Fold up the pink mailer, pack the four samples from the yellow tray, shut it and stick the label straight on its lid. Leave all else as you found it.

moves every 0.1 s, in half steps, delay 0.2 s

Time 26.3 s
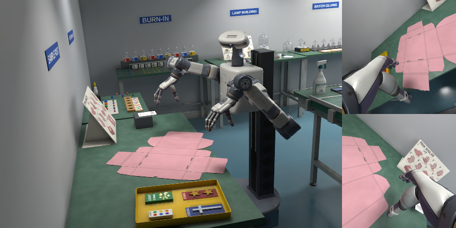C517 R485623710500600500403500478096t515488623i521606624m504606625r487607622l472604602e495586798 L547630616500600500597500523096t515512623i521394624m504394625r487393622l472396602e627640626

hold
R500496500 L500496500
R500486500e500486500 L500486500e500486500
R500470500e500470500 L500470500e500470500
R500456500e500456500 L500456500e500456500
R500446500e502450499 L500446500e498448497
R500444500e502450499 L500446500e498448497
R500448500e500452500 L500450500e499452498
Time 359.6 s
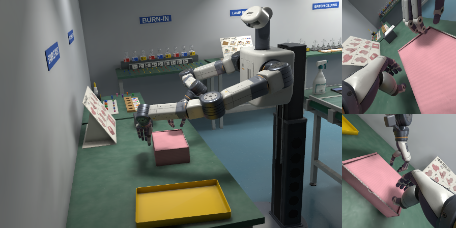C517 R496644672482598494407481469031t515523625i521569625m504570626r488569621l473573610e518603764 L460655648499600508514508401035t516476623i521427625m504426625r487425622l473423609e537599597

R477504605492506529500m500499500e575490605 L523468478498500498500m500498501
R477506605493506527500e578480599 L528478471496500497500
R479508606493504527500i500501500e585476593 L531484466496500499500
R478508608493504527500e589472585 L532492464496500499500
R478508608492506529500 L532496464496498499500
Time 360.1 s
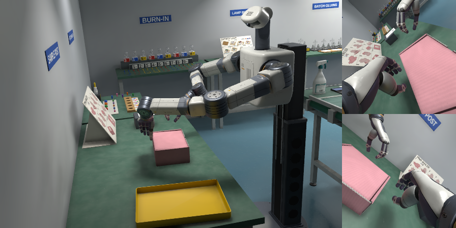C517 R489645697459590489413457475028t515525625i521568625m504568626r488569621l473571609e535601789 L464647643499600506514506401039t515480624i521426625m504426625r487425622l473423609e539596588

R477506605492506529500 L531500466496500499500e523490456
R477508605492504529500 L532502464496500499500
R477508605493504527500 L532500464496500499500
R478510608495504525500 L534500464496498497500
R479512606495504524500 L534500464496498497500
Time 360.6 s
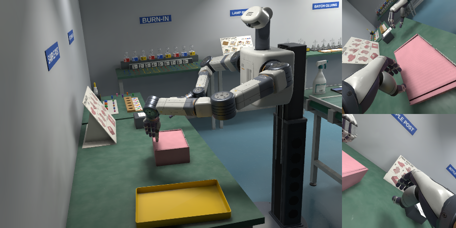C517 R483646723438577485425437482028t515525625i521569625m504568626r488569621l473571609e555594806 L472646634499600503515503401040t515480624i521426625m504425626r487425622l473423609e545594576

R480516608496502520500 L531502466496500499500
R483518605494502517500 L521502478496500499500
R485520607495502513500
R487524606497500514500
R485526605498500512500
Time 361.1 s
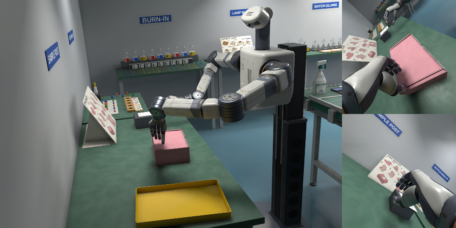C517 R478649748426565484436424486028t515525625i521569625m504568626r488569621l473571609e567587813 L479647627500600500516500401040t515480624i521426625m504425626r487425622l473423609e552593568

R485530603498500512500 L500500500
R485530597498500510500
R489522563
hold
hold
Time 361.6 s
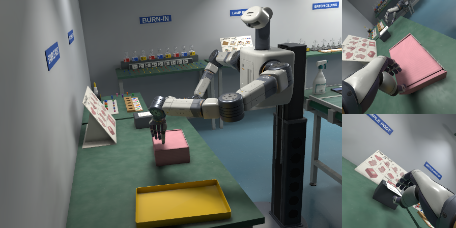C517 R475656773420557483444418487028t515525625i521569625m504568626r488569621l473571609e570586814 L479647627500600500516500401040t515480624i521426625m504425626r487425622l473423609e552593568

hold
hold
hold
R476508495
R453514489
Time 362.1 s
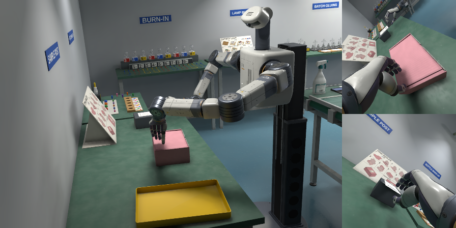C517 R474656774420557483444418488028t515525625i521569625m504568626r488569621l473571609e570586814 L479647627500600500516500401040t515480624i521426625m504425626r487425622l473423609e552593568

R438514485e459532482
R439508488500502500500
R453502491
R471502492
R486500497
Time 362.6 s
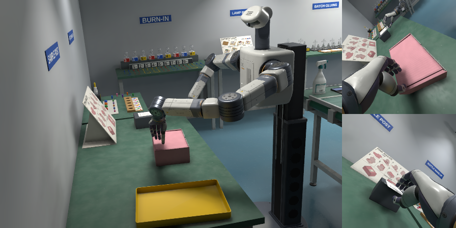C517 R463659772420557483444418488028t515525625i521569625m504568626r488569621l473571609e564591811 L479647627500600500516500401040t515480624i521426625m504425626r487425622l473423609e552593568

hold
hold
hold
Rt500506500i500495500m500494500r500495500l500495500
hold
Rt500506500i500495500m500494500r500495500l500495500
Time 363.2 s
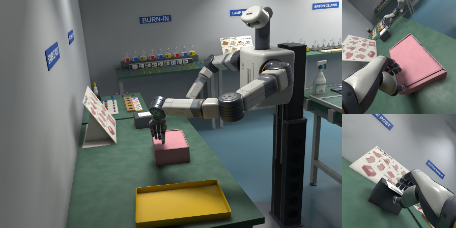C517 R460659771420557483444418488028t515526625i521568625m504568626r488568621l473571609e562593810 L479647627500600500516500401040t515480624i521426625m504425626r487425622l473423609e552593568

Rt500506500i500495500m500494500r500495500l500495500
Rt500505500i500495500m500494500r500495500l500494500
Rt500505500i500495500m500494500r500495500l500494500
Rt500506500i500495500m500494500r500495500l500494500
Rt500506500i500495500m500499500r500495500l500494500
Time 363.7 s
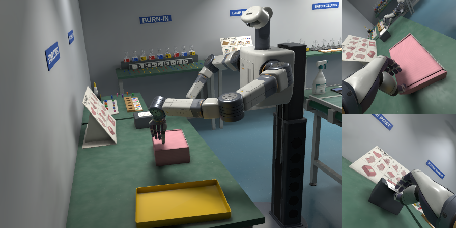C517 R460659771420557483444418488009t515535625i521560625m504557626r488560622l473562610e562593810 L479647627500600500516500401040t515480624i521426625m504425626r487425622l473423609e552593568

Rt500501499i500494500m500499499r500495500l500494500
Rt500504499i500498500m500496499r500493500l500494500
Rt500509497i500497498m500495498
Rt501516495i499495497m501494498r500498499
Rt502519494i499493497m501494497r500496498
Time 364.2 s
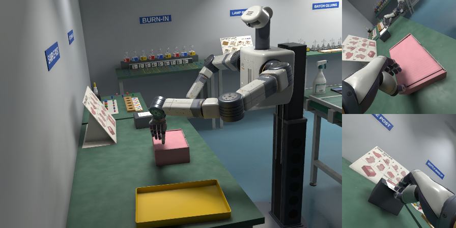C517 R460658771420557483444418488004t515537625i521555626m504556626r488552622l473552610e562593810 L479647627500600500516500401040t515480624i521426625m504425626r487425622l473423609e552593568

Rt502515495m501493497
Rt501512496i500492497
R500506500498500498500r501494497
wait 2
R498498500
R496486499
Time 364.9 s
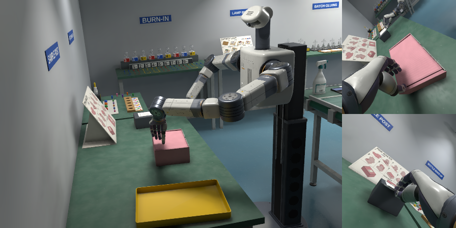C517 R460658771419557483445418488000t515542624i522555625m504555626r487553622l473551610e562593810 L479647627500600500516500401040t515480624i521426625m504425626r487425622l473423609e552593568

R490462498500500490500
R484438497503500484500
R478416498504500478500
R479408494505500476500r500501501
R491400484504500480500
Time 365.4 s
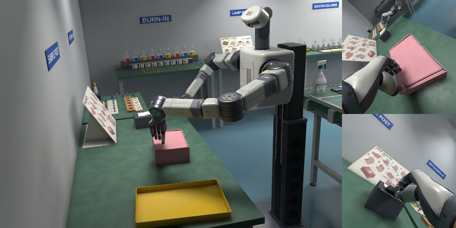C517 R459652771422561484440421488000t515542624i521553625m504553626r487549620l473551610e565588811 L479647627500600500516500401040t515480624i521426625m504425626r487425622l473423609e552593568

R506398471502500488500
R522418443501500494500
R529444418501502494500
R533476398
R531490394501504496500t502512496r500499500
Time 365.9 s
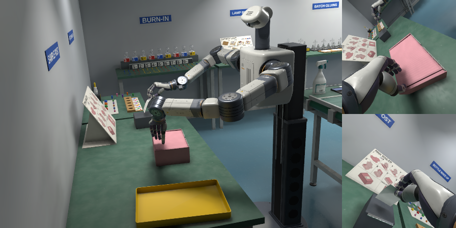C517 R458629766431571486430430486000t515543624i522554625m504553626r487550621l473551610e573579815 L479647627500600500516500401040t515480624i521426625m504425626r487425622l473423609e552593568

R532500390501504496500
R534500393501504496500
R534500391501504496500
R534498391e431538468
R534498391500504498500e421540458
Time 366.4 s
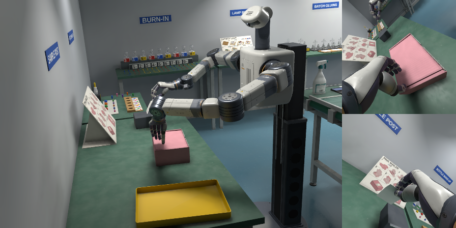C517 R466626740433574488428432487000t515543624i522554625m504553626r487549621l473551610e565584812 L479647627500600500516500401040t515480624i521426625m504425626r487425622l473423609e552593568

R532498390500504498500e415542448
R534500391501504496500e413548438
R532498390e413550425
R534498391500504498500e411550413
R532498390500504498500
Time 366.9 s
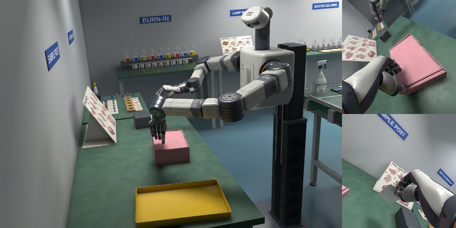C517 R474626714435575490426434489000t515543624i522554625m504553626r487549621l473551610e547594801 L479646627500600500516500401040t515480624i521426625m504425626r487425622l473423609e552593568

R530502390
R526504389500502498500e429546384
R524506391e440540382
R522506388e449536380
R520508390e461534378
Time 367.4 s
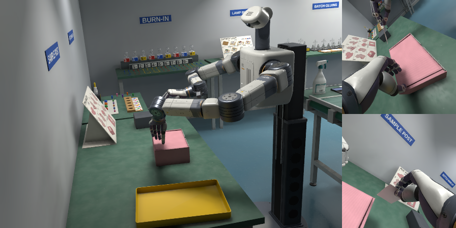C517 R482626688436576492424435491000t515543624i522554625m504553626r487549621l473551610e527606778 L479647627500600500516500401040t515480624i521426625m504425626r487425622l473423609e552593568

R520508388e470530378
R520508390e477522379
R519508396t503512495i499493497r500499500e486518387
R514504431e495510425
R506502471
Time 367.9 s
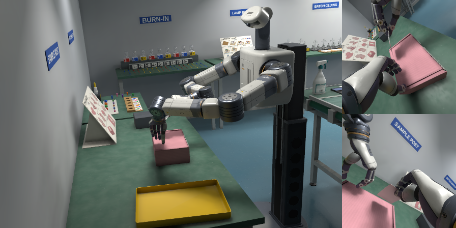C517 R487628661436576492424436491000t515543624i522554625m504553626r487549621l473551610e518614748 L479647627500600500516500401040t515480624i521426625m504425626r487425622l473423609e552593568

hold
L500500502
hold
hold
R477518512504496499500
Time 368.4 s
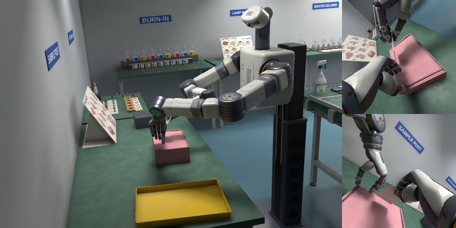C517 R489628652436576492424435491000t516543624i521554625m505553626r487548621l473551610e517615738 L479647627500600500516500401040t515480624i521426625m504425626r487425622l473423609e552593568

R461536523508492500500
R467548524508492500500
R496544511503494496500
R516540503502498490500e507512505
R522538500502500482500e504510501
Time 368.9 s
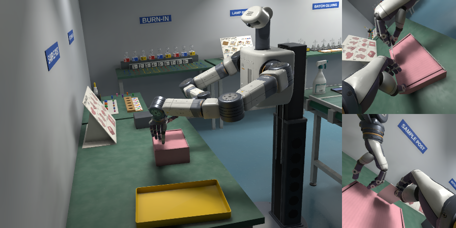C517 R484634655436577493424436486000t516543624i521554625m505553626r487548621l473551610e518615744 L479646627500600500516500401040t515480624i521426625m504425626r487425622l473423609e552593568

R518536502503500476500
R514536503504500472500
R506530501504500472500
R502526500503500474500
R500520498502500478500
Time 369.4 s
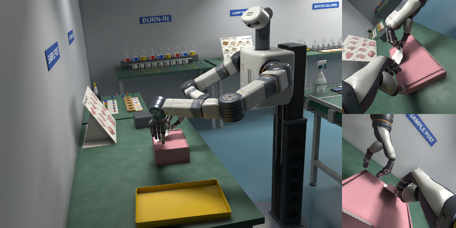C517 R488643656449586494416448484000t516543624i521554625m505553626r487548621l473551610e519618745 L479647627500600500516500401040t515480624i521426625m504425626r487425622l473423609e552593568

R498516500501500486500
R498510500502500492500
hold
hold
hold
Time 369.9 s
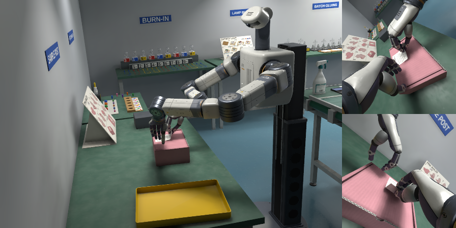C517 R489649656463593496409462483000t516543624i521554625m505553626r487548621l473551610e520619745 L479646627500600500516500401040t515480624i521426625m504425626r487425622l473423609e552593568

R506498501 L489504533
R510500502 L480508569
R516502503 L478512602e458500559
R516502503 L484514609
R512500502 L489516598
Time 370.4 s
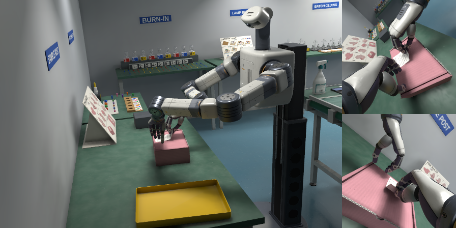C517 R490648656463593496409463483000t516543624i521554625m505553626r487548621l473551610e520619745 L477647632500600500516500401040t515480624i521426625m504425626r487425622l473423609e549594571

R506502499 L495520576
L495520546
L497518524
L498518508
L500516502
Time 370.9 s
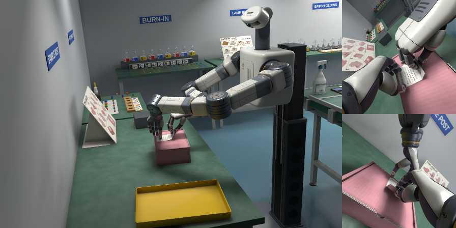C517 R492649656463593496409463483000t516543624i521554625m505553626r487548621l473551610e521620745 L474651653500600499516499401040t515480624i521426625m504425626r487425622l473423609e541596584

L500510500
Rt502511496i499492497r500499500 L500508498
hold
R500500500 Lt501500500
Lm499499500
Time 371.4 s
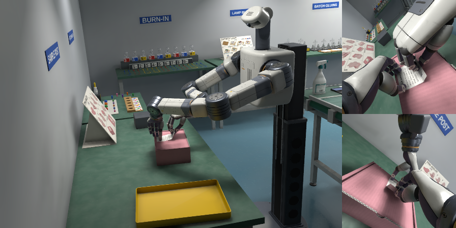C517 R492649656463593496409462483000t516543624i521554625m505553626r487548621l473551610e521620745 L474654654500600500516500401040t515481624i521426625m504426625r487425622l473423609e541597585

hold
L500508498
Rt501506498i500496498m500498499 L501502496500502500500
Rt499500500i500499500m500499500 L503490495500506500500m500499501
R496500499500502492500t500498500i500502500m500502500r500502500l500502500 L506484471
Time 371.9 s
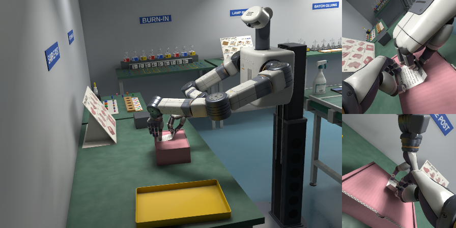C517 R492649656463593496409463483000t516543624i521554625m505553626r487547621l473551610e521620745 L474654654500600500516500401040t515481624i521426625m504426625r487425622l473423609e541597585

R494498499502504480500t500496500i500504500m500504500r500505500l500505500e493488493 L509480433e521486455
R492496498504506468500t500488500i500511500m500511500r499517500l500515500 L515490397e535490436
R488496498506504462500t499473500i500521501m500519500r500527501l499524500 L519500385e540492433
R486498497504502460500t499465498i500524501m500522500r500529501l499522501 L521512406e537504446
R486500499504500462500t499469496i500515500m500517499l500516500 L517516444
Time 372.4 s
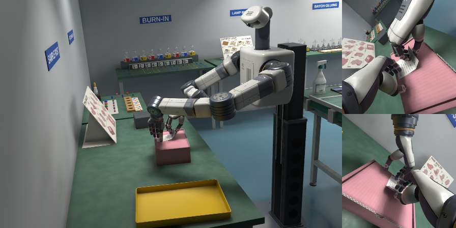C517 R491649656476597498404476485013t516534624i521562625m504561626r487558621l473561610e520618744 L476651641500600500513500401041t515481624i521426625m504425626r487425622l473423609e545595578

R492500500502500470500t499478496l501510499 L513516476
R498502502501502484500t501488497m500504500 L507514493
R500504500t500502500i500501500l500503499 L502510498
R502506500500504500500t500512503 Lt500501500m500501499
R502508500t499514503
